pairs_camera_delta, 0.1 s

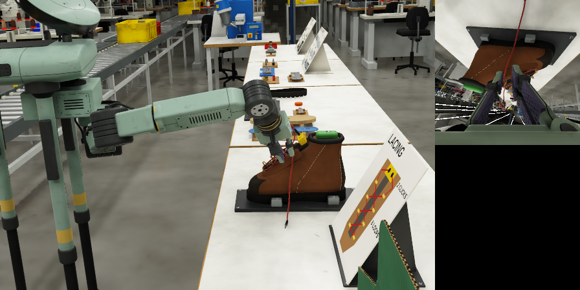R 181 18 1490, 36 51 78, -93 24 27, 16. Base. Camera 647, -5 -96 -29

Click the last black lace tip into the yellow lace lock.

position x=+2 y=+24 z=-5 rotation rx=-13.2 ry=+1.7 rz=+10.4 grip=+18 | base forward=+0 left=+0 turn_left=+0.0
